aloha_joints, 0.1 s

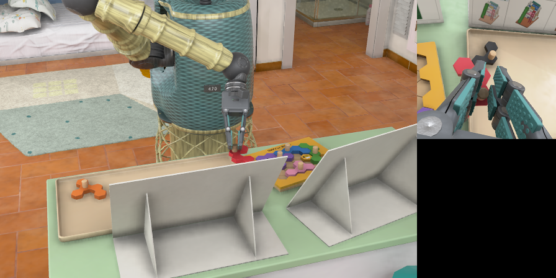R joints 129 22 61 132 70 77 120, 619 7 112, 66 -12 -74, -17 -99 2, 15. Torso joints 412. Camera 1956 -236 853, -87 11 -47, 13 99 -2
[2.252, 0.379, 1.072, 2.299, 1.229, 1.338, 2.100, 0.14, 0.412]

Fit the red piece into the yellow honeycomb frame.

[2.238, 0.384, 1.086, 2.296, 1.173, 1.248, 1.990, 0.13, 0.412]
